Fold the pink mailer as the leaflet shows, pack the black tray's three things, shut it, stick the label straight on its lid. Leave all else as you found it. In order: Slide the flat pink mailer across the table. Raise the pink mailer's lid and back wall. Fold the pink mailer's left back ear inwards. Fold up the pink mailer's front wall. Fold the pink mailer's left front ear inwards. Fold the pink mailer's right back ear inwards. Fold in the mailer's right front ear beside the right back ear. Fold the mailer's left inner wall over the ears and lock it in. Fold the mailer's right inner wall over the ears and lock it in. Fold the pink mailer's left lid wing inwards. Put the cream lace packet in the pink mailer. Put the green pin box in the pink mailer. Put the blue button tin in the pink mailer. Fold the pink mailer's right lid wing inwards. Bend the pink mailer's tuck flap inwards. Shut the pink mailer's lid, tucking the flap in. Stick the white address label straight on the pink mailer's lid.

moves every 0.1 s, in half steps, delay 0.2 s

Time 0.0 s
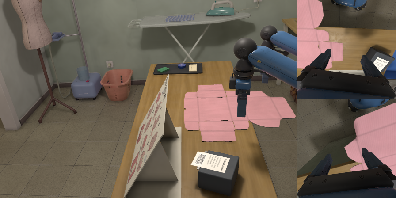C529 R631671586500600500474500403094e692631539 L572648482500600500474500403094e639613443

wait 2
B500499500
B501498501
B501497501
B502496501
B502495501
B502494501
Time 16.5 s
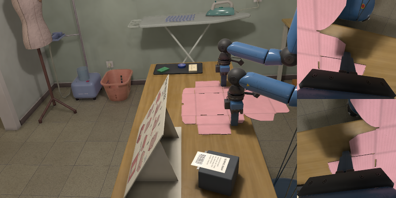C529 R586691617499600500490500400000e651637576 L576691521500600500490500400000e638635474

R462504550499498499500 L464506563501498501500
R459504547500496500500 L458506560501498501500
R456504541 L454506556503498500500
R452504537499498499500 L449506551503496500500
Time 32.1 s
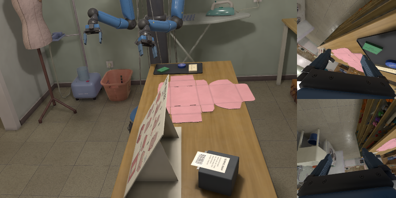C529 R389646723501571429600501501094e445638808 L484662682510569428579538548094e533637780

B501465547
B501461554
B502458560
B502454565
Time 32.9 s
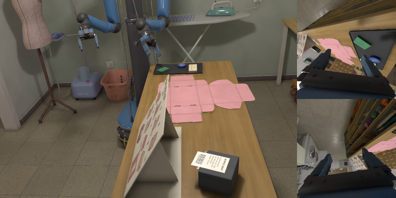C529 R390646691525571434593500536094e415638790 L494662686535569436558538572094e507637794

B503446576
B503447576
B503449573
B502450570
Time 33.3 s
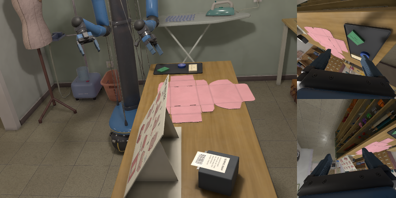C529 R398646671540571442582500557094e399638773 L500662690549569446540538584094e488637799

B502452566
B501456561
B501461556
B500466550
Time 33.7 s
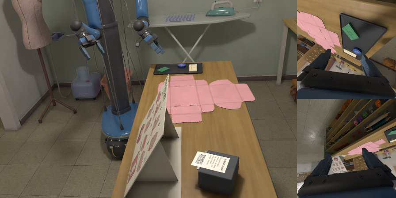C529 R409646655551571451569500573094e389638755 L504662694559569457522538590094e470637798

B500470542
B500476534
B500481526
B500487518
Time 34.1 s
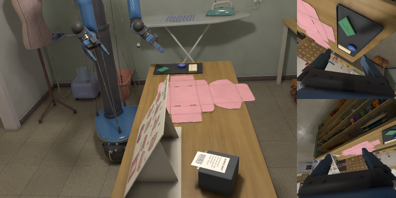C529 R418646646557571459558500581094e384638743 L507662698564569466509538592094e459637796

B500494509
hold
hold
hold
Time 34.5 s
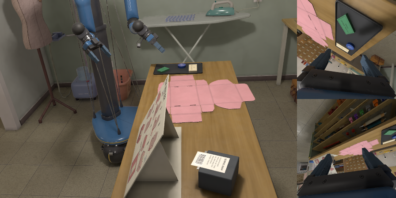C529 R420646643559571461556500583094e383638740 L508662699565569468506538592094e456637796

hold
hold
hold
B502498500
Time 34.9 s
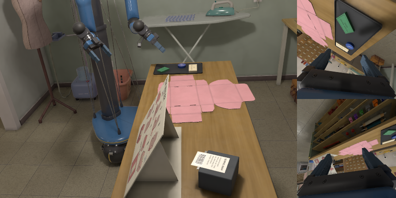C529 R421646644559571461556500583094e383638740 L508662699565569468506538592094e457637796

B505493500
B511486501
B516479502
B522473502
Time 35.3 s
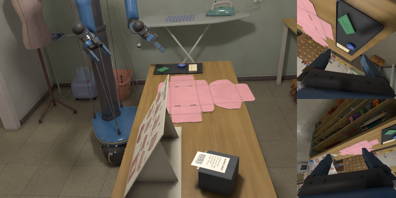C529 R421646641559571460556500583094e383638736 L508662697565569467506538592094e456637792

B526466501
B530461502
B532457502
B535455503
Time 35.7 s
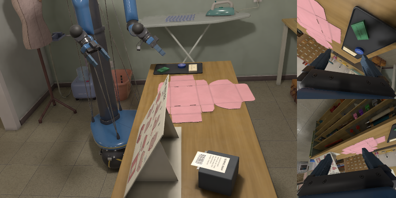C529 R420646622559571461555500583094e383638718 L508662678565569468505538592094e455637774

B537452503
B539450503
B539449502
B539449503
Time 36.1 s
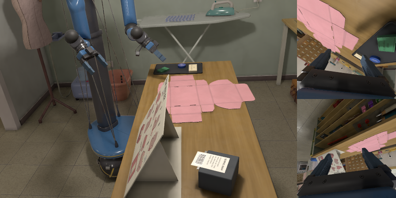C529 R420646596559571461554500584094e382638691 L507662653566569469505538592094e454637748

B538451503
B536453503
B534456502
B531460502
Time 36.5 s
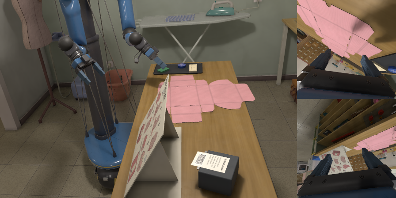C529 R421646567560571462554500584094e381638663 L507662625566569469504537593094e453637721

B527465502
B522471502
B518477501
B513483501
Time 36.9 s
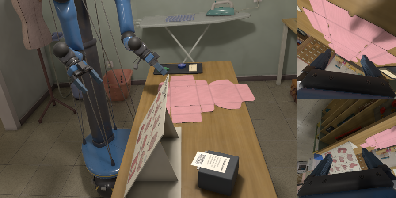C529 R421647547560571463553500585094e381638642 L507663605566569470503537593094e452637701

B508489500
hold
hold
hold
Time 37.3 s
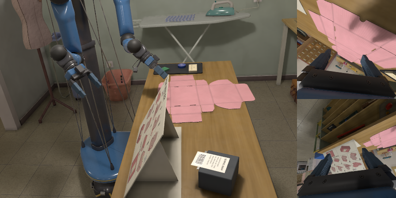C529 R421647541560571463553500585094e381638636 L507663599566569470503537593094e452637694

hold
hold
hold
R516506504500498500500 L514502503503500500500
